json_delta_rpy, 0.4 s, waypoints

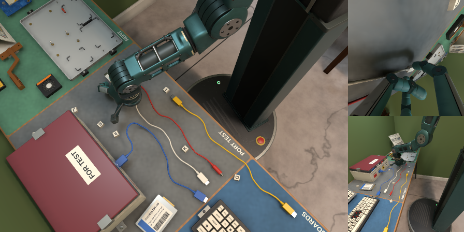R 431 -157 813, 15 -72 -68, 15 -66 73, 38, tips 0 30 106, 22 13 152, -23 13 152. Base. Camera 444 300 1594, -15 -31 -94, -87 50 -3

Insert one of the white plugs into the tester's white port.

{"arm": {"position": {"x": -0.1, "y": 0.0, "z": -6.4}, "rotation": {"roll": 0.1, "pitch": -0.1, "yaw": 0.1}, "thumb": {"thumb_x": 0.0, "thumb_y": -0.1, "thumb_z": 0.0}, "index": {"index_x": 0.3, "index_y": 0.2, "index_z": -0.2}, "middle": {"middle_x": -0.3, "middle_y": 0.1, "middle_z": -0.1}}}
